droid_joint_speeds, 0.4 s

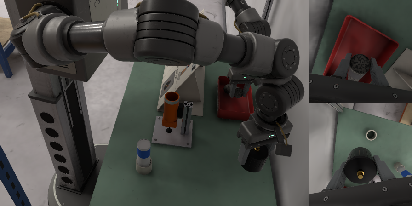R joints 117 18 -138 75 -58 34 -159, 632 -267 1073, 0 0 -100, -81 -58 0, 59. L joints 87 18 -115 74 -64 4 -100, 587 203 864, 0 0 -100, -92 -40 0, 42. Torso joints 799. Base. Camera 514 -793 1704, -19 69 -70, 96 29 2

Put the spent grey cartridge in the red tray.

[0.00, -0.01, 0.00, -0.01, 0.00, 0.00, 0.00, 0.55, -0.17, -0.16, -0.06, -0.31, 0.12, 0.02, -0.10, 0.71, 0.000, 0.000, 0.000, 0.000]
